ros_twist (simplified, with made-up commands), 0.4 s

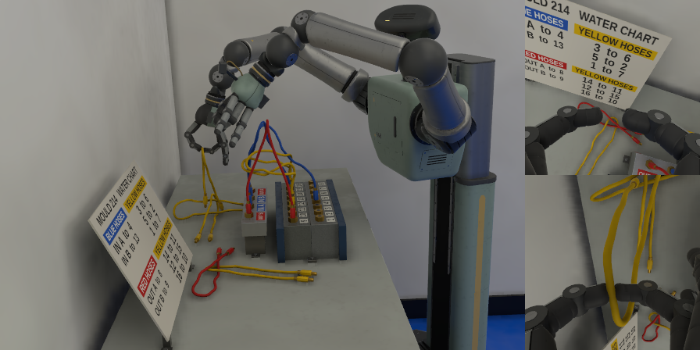R 664 -161 240, 33 -1 -94, -91 26 -33, 1, tips 0 -11 128, 23 78 145, 0 8 129, -23 78 145. L 678 225 401, 70 -10 -70, -4 -99 11, 17, tips 0 18 129, 23 -102 129, 0 -16 131, -23 -101 131. Base. Camera 913 1660 726, -22 -93 -30, -97 25 -5

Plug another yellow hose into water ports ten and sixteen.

right_twist: {linear: {x: 0.000, y: 0.008, z: 0.165}, angular: {x: 0.01, y: -0.21, z: 0.00}}
right_gripper: {position: 0.001}
right_thumb: {thumb_x: 0.000, thumb_y: 0.000, thumb_z: 0.000}
right_index: {index_x: 0.000, index_y: 0.000, index_z: 0.000}
right_middle: {middle_x: 0.000, middle_y: 0.000, middle_z: 0.000}
right_ring: {ring_x: 0.000, ring_y: 0.000, ring_z: 0.000}
left_twist: {linear: {x: 0.000, y: 0.000, z: 0.000}, angular: {x: 0.00, y: 0.00, z: 0.00}}
left_gripper: {position: 0.017}
left_thumb: {thumb_x: 0.000, thumb_y: 0.000, thumb_z: 0.000}
left_index: {index_x: 0.000, index_y: 0.000, index_z: 0.000}
left_middle: {middle_x: 0.000, middle_y: 0.000, middle_z: 0.000}
left_ring: {ring_x: 0.000, ring_y: 0.000, ring_z: 0.000}
cmd_vel: {linear: {x: 0.000, y: 0.000}, angular: {z: 0.000}}
